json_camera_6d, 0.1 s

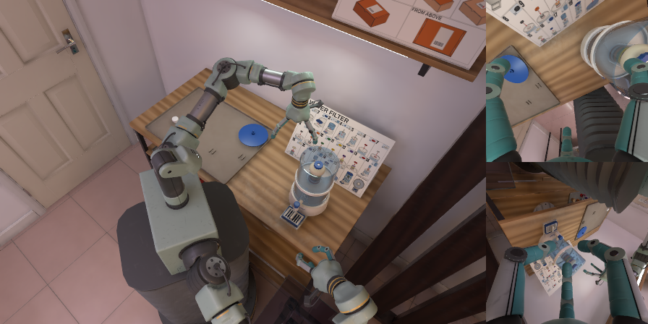R 207 297 978, -27 -20 94, -24 -93 -26, 40, tips 0 -28 147, 24 14 147, -24 14 147. L 208 -125 1261, 2 59 81, 76 52 -40, 142, tips 0 94 139, 81 -47 139, -81 -47 139. Base. Camera 1268, -2 -59 -81
{"right": {"position": [0.207, 0.297, 0.978], "rotation": [-0.931, 0.302, -0.204, -0.245, -0.933, -0.265], "gripper": 0.040, "thumb": [0.000, -0.028, 0.147], "index": [0.024, 0.014, 0.147], "middle": [-0.024, 0.014, 0.147]}, "left": {"position": [0.208, -0.125, 1.261], "rotation": [0.653, -0.620, 0.435, 0.757, 0.518, -0.398], "gripper": 0.142, "thumb": [0.000, 0.094, 0.139], "index": [0.081, -0.047, 0.139], "middle": [-0.081, -0.047, 0.139]}, "base": [0.000, 0.000, 0.000]}

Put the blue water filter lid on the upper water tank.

{"right": {"position": [0.207, 0.297, 0.978], "rotation": [-0.931, 0.303, -0.204, -0.245, -0.933, -0.263], "gripper": 0.040, "thumb": [0.000, -0.029, 0.147], "index": [0.024, 0.014, 0.147], "middle": [-0.025, 0.014, 0.147]}, "left": {"position": [0.175, -0.145, 1.323], "rotation": [0.512, -0.701, 0.496, 0.859, 0.404, -0.316], "gripper": 0.142, "thumb": [0.000, 0.094, 0.139], "index": [0.082, -0.047, 0.139], "middle": [-0.081, -0.047, 0.139]}, "base": [0.000, 0.000, 0.000]}
